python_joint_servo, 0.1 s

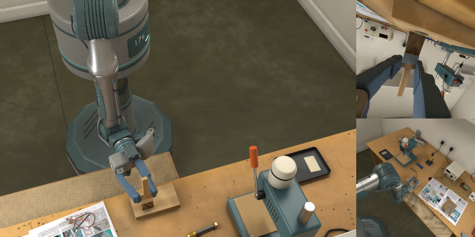R joints 56 75 103 -22 -88 1, 491 -521 89, 83 -56 0, 56 83 1, 31. Torso joints 233. Camera 789 -990 1132, -26 55 -79, 89 45 2
arm.servo_j([0.983, 1.311, 1.791, -0.390, -1.534, 0.020])
arm.gripper.move(0.031)
torso.move(0.233)

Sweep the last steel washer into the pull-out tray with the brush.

arm.servo_j([0.994, 1.304, 1.860, -0.401, -1.591, -0.004])
arm.gripper.move(0.000)
